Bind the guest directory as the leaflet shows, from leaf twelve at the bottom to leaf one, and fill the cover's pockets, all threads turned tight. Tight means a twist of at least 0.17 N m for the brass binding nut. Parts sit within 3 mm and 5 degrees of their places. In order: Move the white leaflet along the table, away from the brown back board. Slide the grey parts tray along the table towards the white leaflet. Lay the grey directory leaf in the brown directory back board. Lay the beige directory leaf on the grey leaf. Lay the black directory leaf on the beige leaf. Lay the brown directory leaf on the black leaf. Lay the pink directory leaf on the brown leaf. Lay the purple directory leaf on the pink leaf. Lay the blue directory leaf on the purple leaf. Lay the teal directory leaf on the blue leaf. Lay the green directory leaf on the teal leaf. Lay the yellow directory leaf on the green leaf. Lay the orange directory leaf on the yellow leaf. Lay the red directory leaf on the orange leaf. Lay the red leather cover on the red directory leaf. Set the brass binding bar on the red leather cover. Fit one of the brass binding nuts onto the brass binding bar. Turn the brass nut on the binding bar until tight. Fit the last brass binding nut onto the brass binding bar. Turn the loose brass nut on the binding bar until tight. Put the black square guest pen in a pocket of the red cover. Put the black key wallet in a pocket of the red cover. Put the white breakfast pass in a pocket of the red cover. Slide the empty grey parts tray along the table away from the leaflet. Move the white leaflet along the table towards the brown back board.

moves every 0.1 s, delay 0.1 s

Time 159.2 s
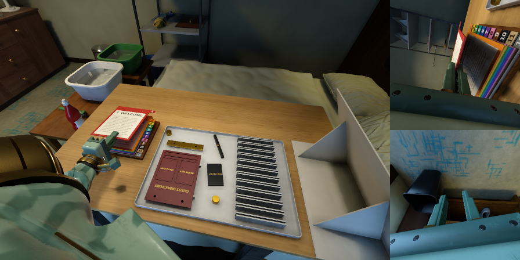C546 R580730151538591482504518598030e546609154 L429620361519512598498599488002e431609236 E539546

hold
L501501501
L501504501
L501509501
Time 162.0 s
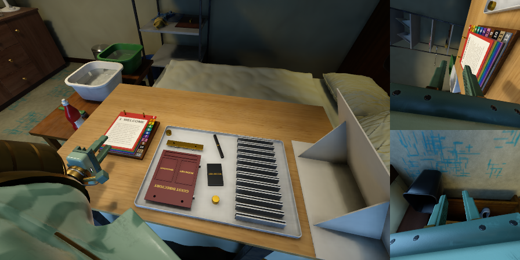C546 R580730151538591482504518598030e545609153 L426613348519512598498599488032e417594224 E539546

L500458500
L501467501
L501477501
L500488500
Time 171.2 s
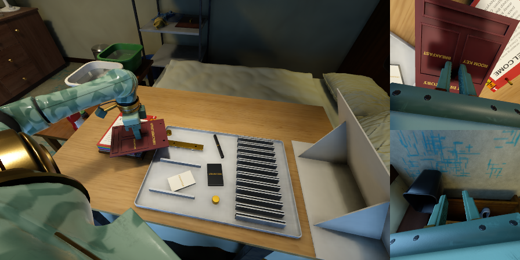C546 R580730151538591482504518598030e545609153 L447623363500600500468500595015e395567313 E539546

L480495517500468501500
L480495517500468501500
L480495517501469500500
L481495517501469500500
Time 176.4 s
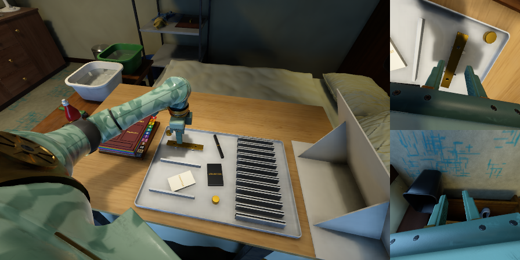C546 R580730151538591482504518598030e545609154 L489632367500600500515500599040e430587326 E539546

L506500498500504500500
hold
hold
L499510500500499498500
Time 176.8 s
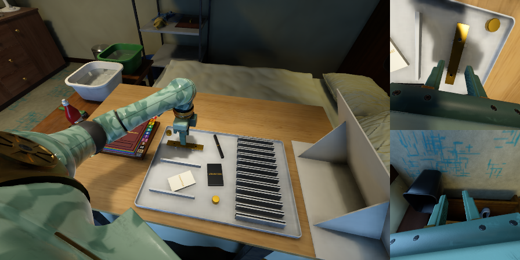C546 R580730151538591482504518598030e545609154 L491633366500600500519500598040e431587326 E539546

L499520501499499498500
L499523500
L500519500500500499500
L500512499
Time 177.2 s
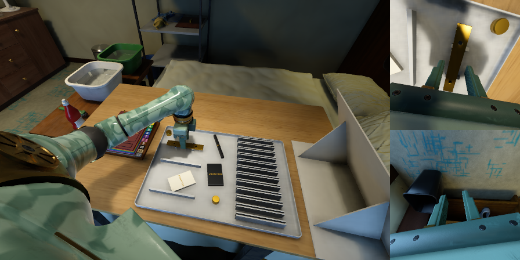C546 R580730151538591482504518598030e545609154 L491640366502600499518501598040e431590324 E539546

L499505500500500499460
L500502500
hold
hold
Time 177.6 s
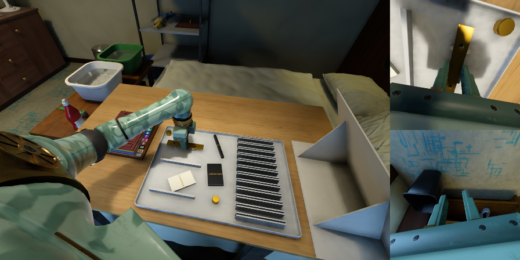C546 R580730151538591482504518598030e546609154 L491643366503600499518500598023e432591322 E539546

hold
hold
L500492499
L498483500
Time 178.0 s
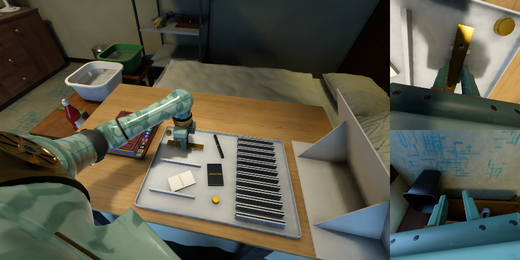C546 R580730151538591482504518598030e545609154 L491642366503600499518500598023e431591323 E539546

L488475508e491490506
L476473515500500501500
L462478523
L451483530
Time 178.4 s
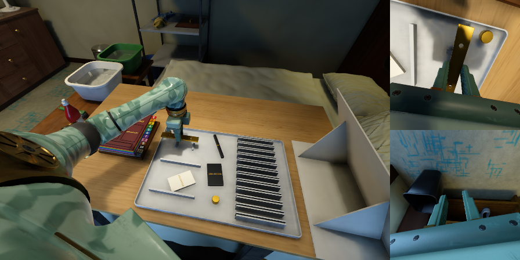C546 R580730151538591482504518598030e545609153 L481632372502600499518500598023e425585325 E539546

L446487533e478484500
L445487533501500501500e483486500
L446487532
L446487533
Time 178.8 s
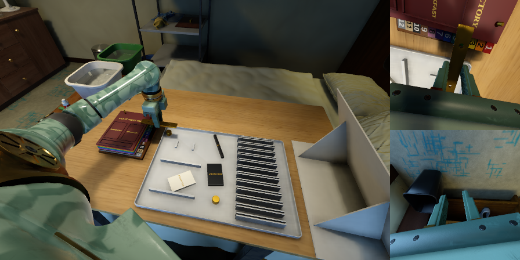C546 R580730151538591482504518598030e545609153 L458626386502600499518500598023e417578326 E539546

L445487533501501501500
L447488532
L457494525501500502500
L470500518
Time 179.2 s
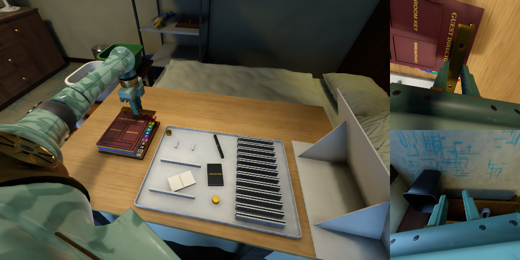C546 R580730151538591482504518598030e546609153 L439622397502600500519500598023e416573328 E539546

L485504510
L496506503
L500504500
hold
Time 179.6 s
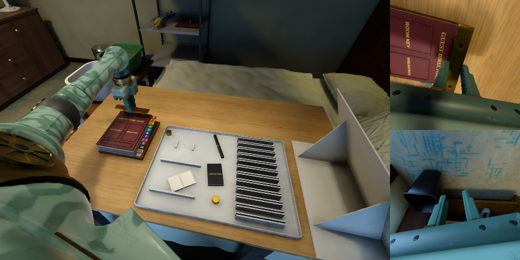C546 R580730151538591482504518598030e545609153 L433625401501600500519500598023e418572330 E539546

hold
hold
hold
hold
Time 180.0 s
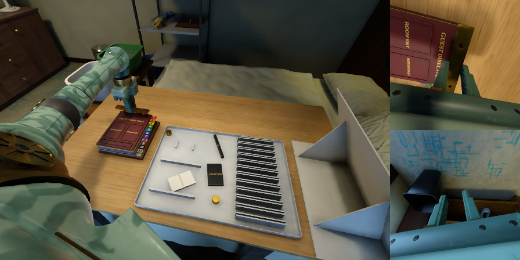C546 R580730151538591482504518598030e545609153 L433625401500600500519500598023e418572330 E539546

L501499499
hold
hold
hold
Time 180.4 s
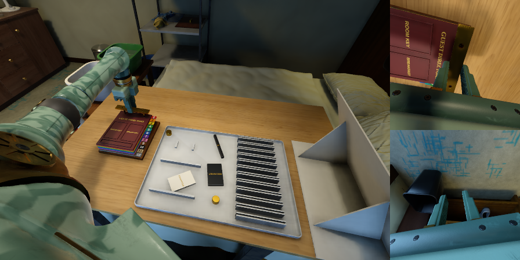C546 R580730151538591482504518598030e545609153 L433625401500600500519500598023e418572330 E539546

L501502501500500499500
L501505501
L501508500
L500509499500499500500
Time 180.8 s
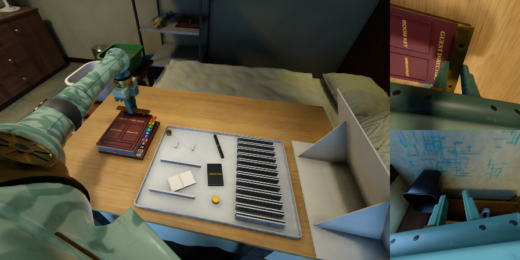C546 R580730151538591482504518598030e545609153 L433627401501600500519500598023e419573330 E539546

L500506499
hold
hold
hold
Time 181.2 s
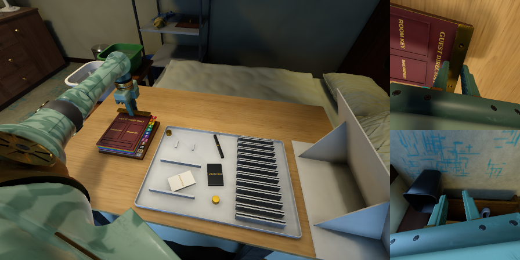C546 R580730151538591482504518598030e545609153 L433629401501600500518500598023e420574329 E539546

L500499500
L500501500
L500505500
L500508500
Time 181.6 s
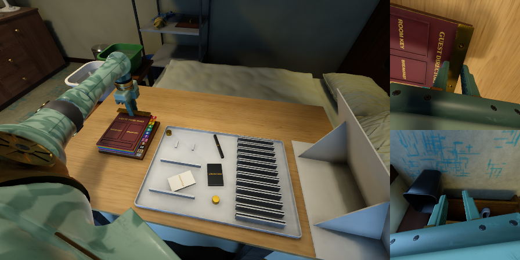C546 R580730151538591482504518598030e545609153 L433629401501600500518500598023e420574330 E539546

L500506500501500500500
hold
hold
L500503500
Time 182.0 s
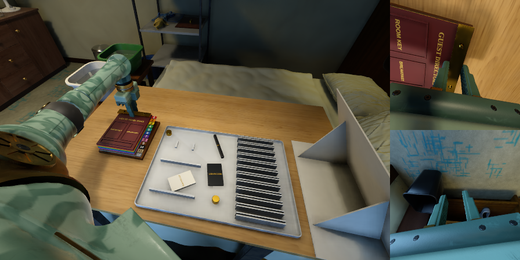C546 R580730152538591482504517598030e545609154 L433630402502600501518498598023e420574330 E539546

L500502500500500501500
L500501500
L500499500
L500498500
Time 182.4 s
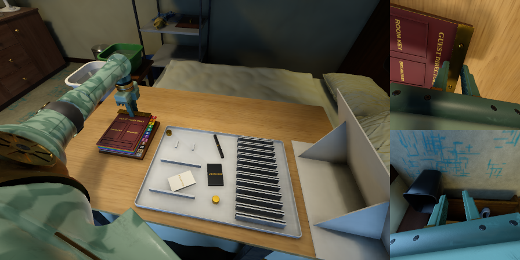C546 R580730151538591482504518598030e546609154 L433630401501600501519499598023e420574329 E539546

L500497500500500501500
L500497499500500501500
hold
L500502500
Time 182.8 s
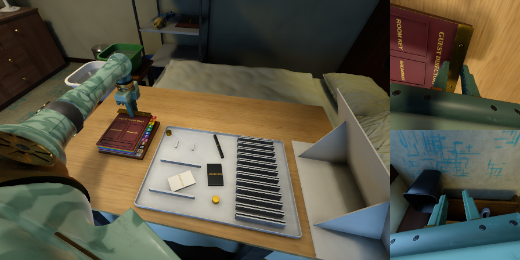C546 R580730151538591482504518598030e545609153 L433630401500600501518499598023e420574329 E539546

L500506500
L500505500
hold
hold
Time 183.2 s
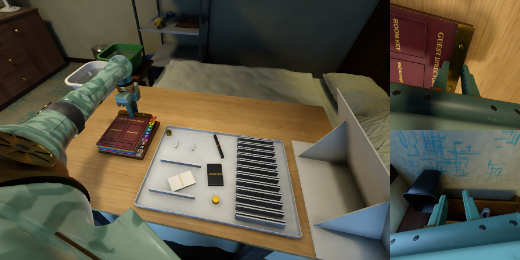C546 R580730151538591482504518598030e545609153 L433632401500600501518499598023e420575329 E539546

L500500500500500501510
L500500500500500500509
hold
hold
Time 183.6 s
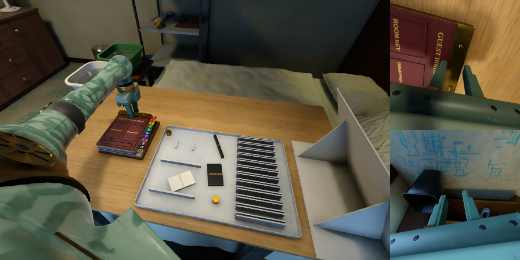C546 R580730151538591482504518598030e545609153 L433632401500600501518499598032e421575329 E539546

L500498499
L500491499
L501484498
L508481491
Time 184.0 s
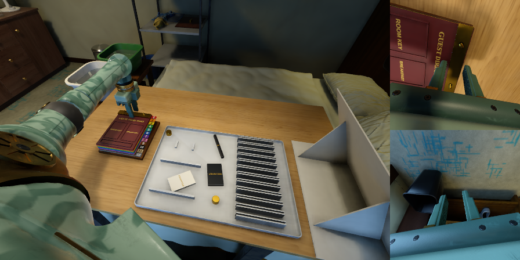C546 R580730151538591482504518598030e545609153 L433629401500600501518499598032e420574329 E539546

L518482480500499500500e484501490
L530490468
L538500458499499500500
L541506454499499500500
